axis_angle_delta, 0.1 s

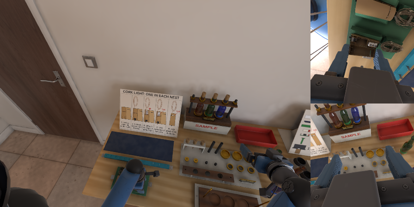R 452 -327 383, 82 0 -57, 0 -100 0, 94. L 333 126 48, -3 -10 -99, 100 7 -3, 54. Base. Camera 108 15 946, 67 12 -73, 18 -98 0

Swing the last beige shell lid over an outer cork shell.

right position: 0.0 0.0 0.0
left position: 0.0 0.4 0.2; rotation: -1.00 -0.05 0.00 17.9; gripper: 5.0
base: 0.0 0.0 0.0
